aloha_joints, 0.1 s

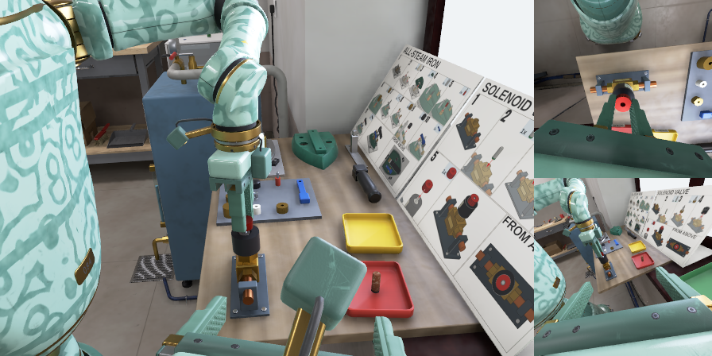R joints 17 55 2 111 -87 87 -82, 434 -249 236, 17 92 -36, 98 -20 -4, 110. L joints 104 26 -106 120 114 -90 104, 376 71 130, -1 0 -100, 29 96 -1, 25. Torso joints 297. Camera 421 -467 465, -1 90 -45, 100 -1 -5
[1.817, 0.451, -1.849, 2.097, 1.996, -1.573, 1.812, 0.23, 0.300, 0.966, 0.028, 1.946, -1.512, 1.525, -1.430, 1.00, 0.297]

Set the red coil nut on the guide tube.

[1.810, 0.450, -1.852, 2.094, 1.987, -1.570, 1.811, 0.00, 0.300, 0.966, 0.028, 1.945, -1.512, 1.525, -1.430, 1.00, 0.297]
